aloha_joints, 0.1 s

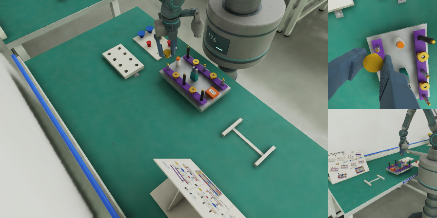R joints 1 25 131 0 24 -62, 431 -9 985, 1 0 -100, -88 48 -1, 29. Torso joints 281. Base. Camera 872 547 1652, -31 -45 -84, -79 61 -3
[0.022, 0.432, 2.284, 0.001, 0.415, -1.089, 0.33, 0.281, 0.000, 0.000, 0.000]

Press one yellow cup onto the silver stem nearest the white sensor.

[0.022, 0.457, 2.286, 0.000, 0.389, -1.089, 0.00, 0.281, 0.000, 0.000, 0.000]
